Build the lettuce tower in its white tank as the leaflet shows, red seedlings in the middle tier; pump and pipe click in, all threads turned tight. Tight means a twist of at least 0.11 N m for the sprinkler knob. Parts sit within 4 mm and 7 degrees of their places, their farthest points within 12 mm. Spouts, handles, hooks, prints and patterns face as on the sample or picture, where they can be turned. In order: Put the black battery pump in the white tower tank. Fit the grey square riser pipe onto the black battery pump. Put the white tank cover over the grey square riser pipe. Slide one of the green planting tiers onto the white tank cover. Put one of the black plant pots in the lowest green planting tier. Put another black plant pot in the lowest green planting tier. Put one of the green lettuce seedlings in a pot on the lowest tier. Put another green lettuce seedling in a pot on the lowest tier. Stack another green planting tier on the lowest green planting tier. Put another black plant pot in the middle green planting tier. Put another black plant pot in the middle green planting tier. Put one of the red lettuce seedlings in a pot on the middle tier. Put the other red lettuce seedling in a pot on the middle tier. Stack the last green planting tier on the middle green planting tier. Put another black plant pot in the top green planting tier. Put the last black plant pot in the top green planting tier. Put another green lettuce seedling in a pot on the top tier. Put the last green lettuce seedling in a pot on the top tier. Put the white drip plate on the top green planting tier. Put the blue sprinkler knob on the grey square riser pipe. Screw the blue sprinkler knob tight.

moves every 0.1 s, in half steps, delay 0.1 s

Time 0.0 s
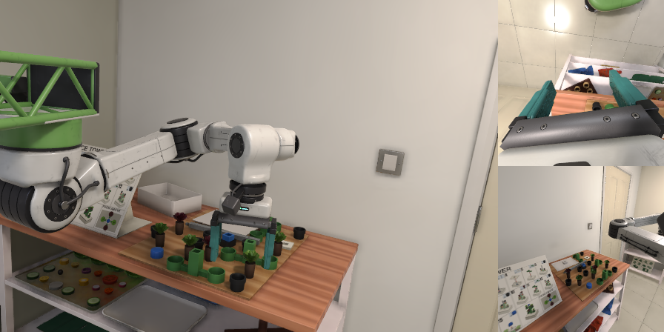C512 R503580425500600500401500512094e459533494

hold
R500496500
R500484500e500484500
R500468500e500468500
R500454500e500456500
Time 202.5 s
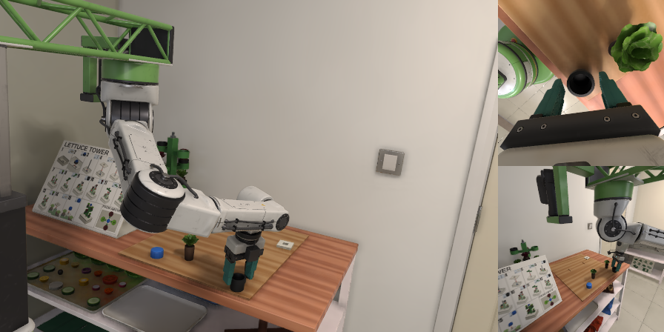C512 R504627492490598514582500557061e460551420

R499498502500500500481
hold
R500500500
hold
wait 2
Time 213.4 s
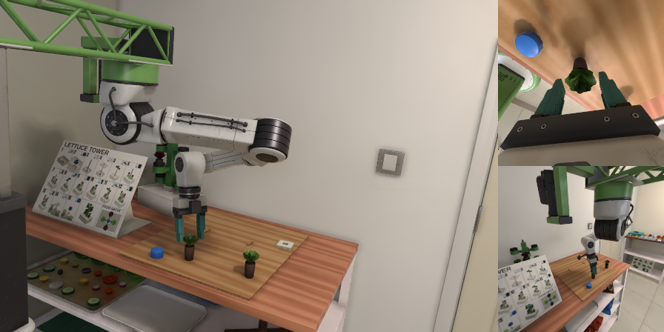C512 R465618529510598485582500558057e515529486

R500504500500500500497
hold
R500500500500500500497
hold
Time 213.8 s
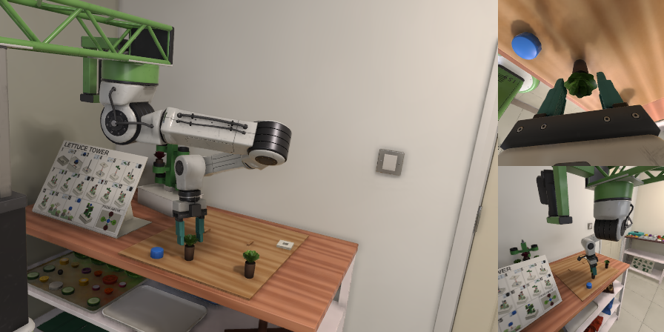C512 R465619529510598485582500558054e515529486

R500500500500500500497
hold
hold
hold
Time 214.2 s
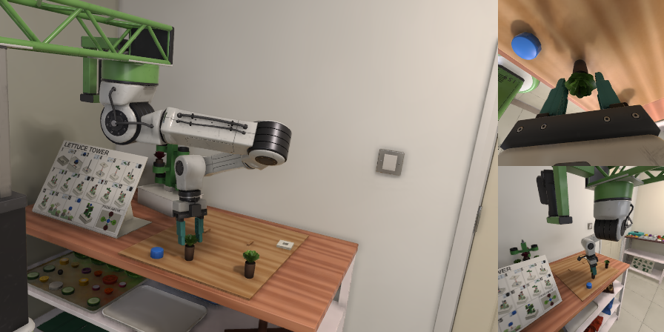C512 R465620529510598486582500558048e515529486

R498500499500500500497
R500500500500500500496
hold
R500500500
hold
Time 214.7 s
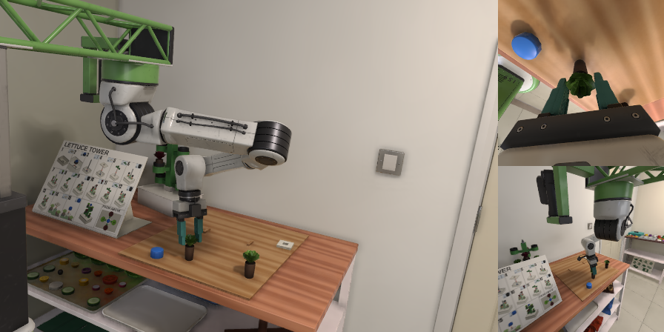C512 R465620529510598486582500558045e515529486

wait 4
R500486500
R500466500
R498440506500498500500
R493420517500496500500
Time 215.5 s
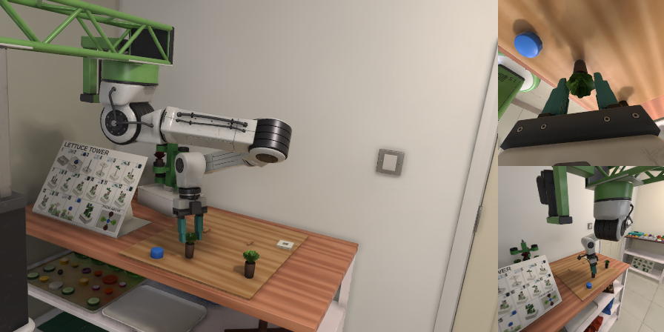C512 R465616529510598486582500558045e515527486

R486410537500494500500e502446536
R478410553500492500500
R474412565500492500500
R471416572500492500500
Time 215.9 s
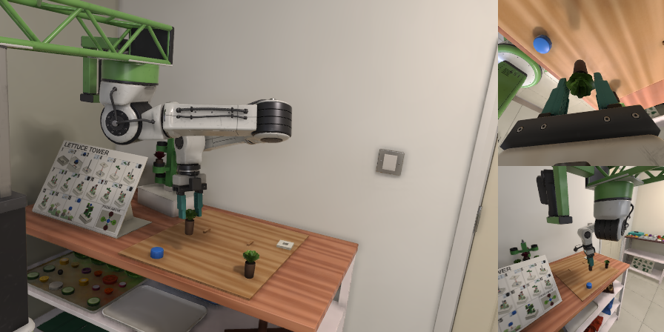C512 R461596538511598486578500562045e515512497

R469420576500492500500
R468424580500492500500
R467426582500490500500
R467426582499490502500
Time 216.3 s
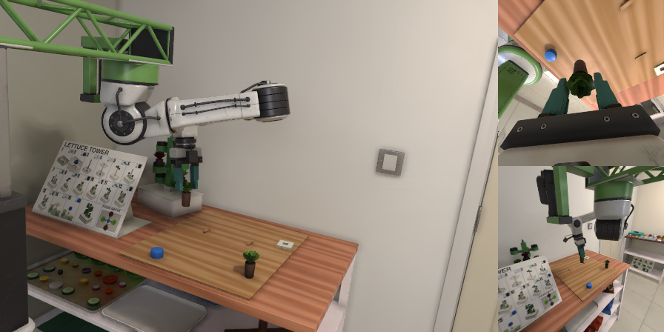C512 R455579554512598487575500567045e512503516

R466428583499490502500
R466432586500490500500
R465434588501490498500
R463436587500490500500
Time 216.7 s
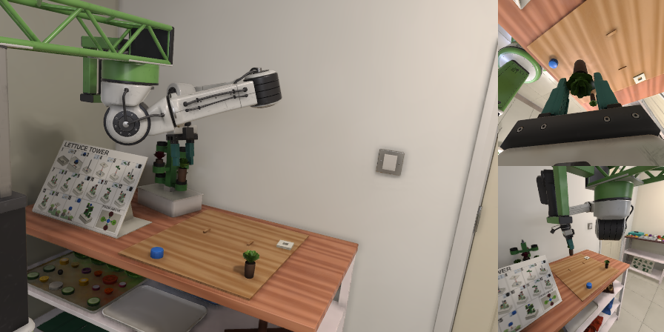C512 R449566570512598487570501571045e507497529

R463438587502490501500
R465440588502490501500
R464440589501490498500
R463444591501490498500
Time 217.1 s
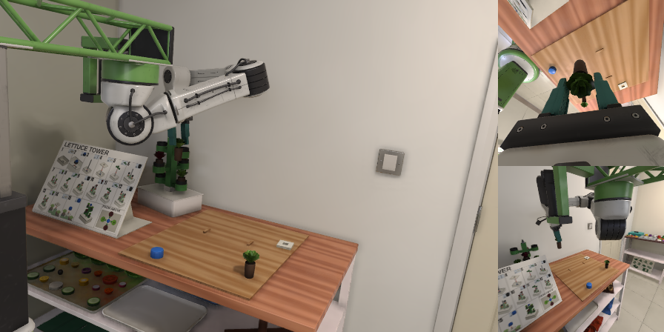C512 R440551591513598488564501577045e495490548

R463446591500490500500
R464448592500490500500
R463452594501490498500
R460454594503490500500
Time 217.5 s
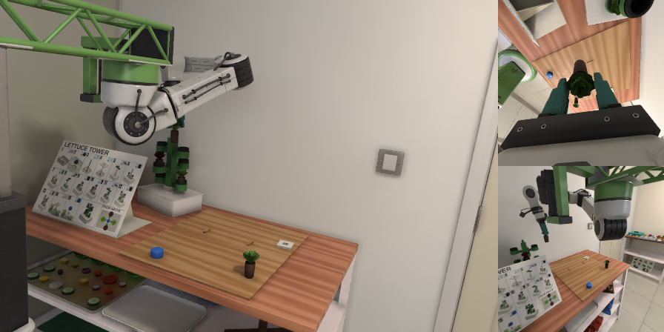C512 R432539611514598489558501581045e482486562

R460458599502490501500
R461464600500492500500
R460472602501492498500
R459480600503490500500
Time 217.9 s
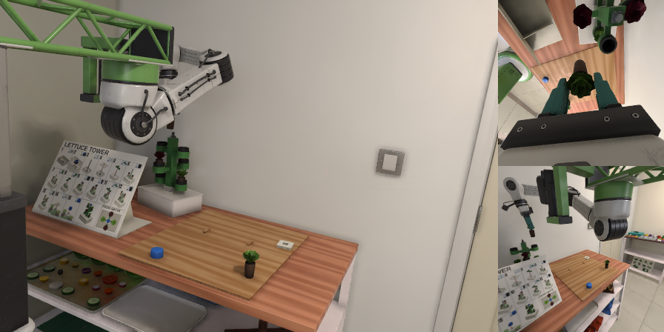C512 R423531632514598489553501585045e463486576

R460492602503490500500
R462506598501492498500
R465532588501492498500
R468556580503492500500
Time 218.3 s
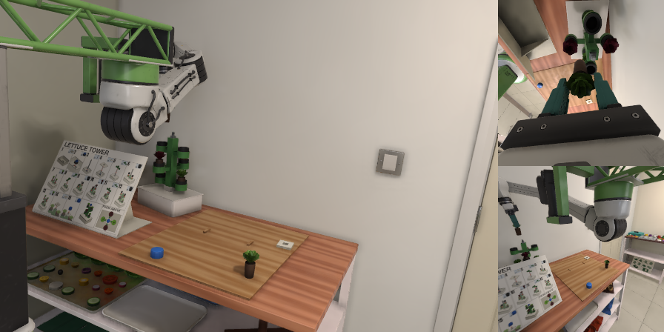C512 R415530653515598491547501588045e439492587

R479572561503494500500
R488580538501494498500
R498570520
R499550509501498498500
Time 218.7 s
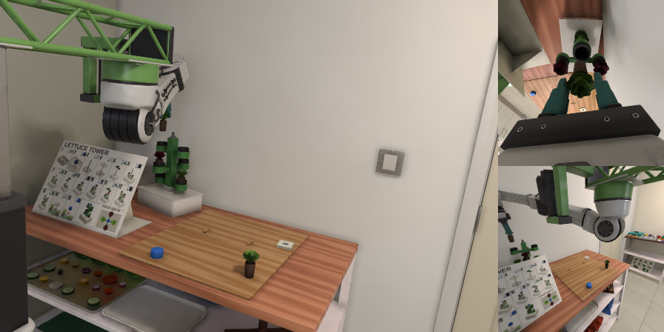C512 R410543663515599492543501590045e428501591

R499526502
hold
hold
hold
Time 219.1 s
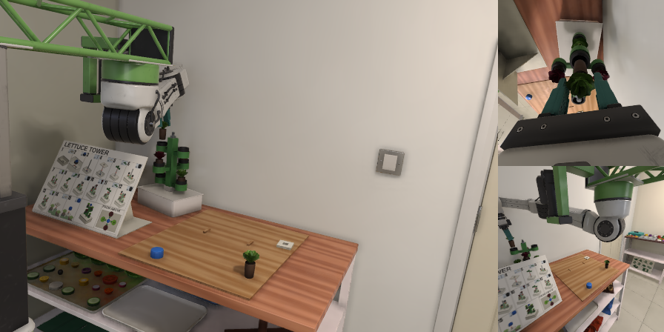C512 R410550664516598492542500591045e429504592

hold
R500508500
R501520498
R501530498
R501534498
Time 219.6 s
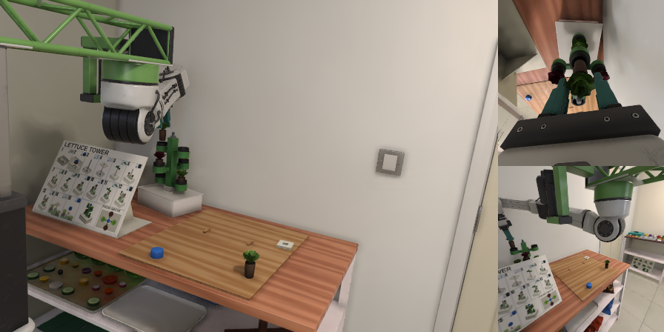C512 R410553664516598492542500591045e431506592

R500532500
R500528500
R500522500
R500518500
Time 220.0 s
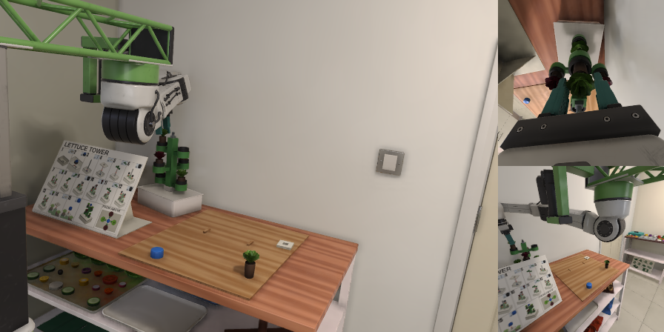C512 R410559664516598492542500591045e433509593

R501510498
hold
hold
hold
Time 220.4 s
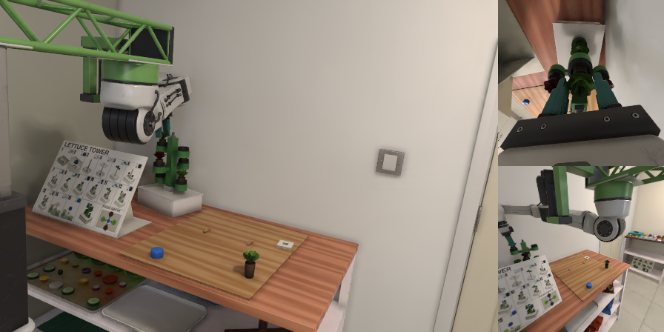C512 R410561664516598492542500591045e433509593

R500500500500500500514
hold
hold
hold
hold
